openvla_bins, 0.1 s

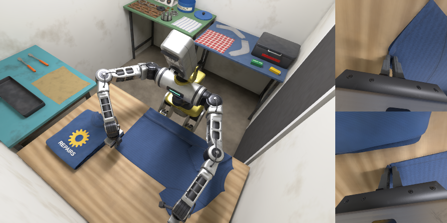R -318 210 1119, -8 60 80, 56 -64 53, 9. L 41 536 914, -9 60 79, 55 -63 54, 8. Base. Camera 1841, 8 -59 -80

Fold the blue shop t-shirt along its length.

128 127 128 128 128 128 14 128 128 128 127 128 128 12 128 128 128
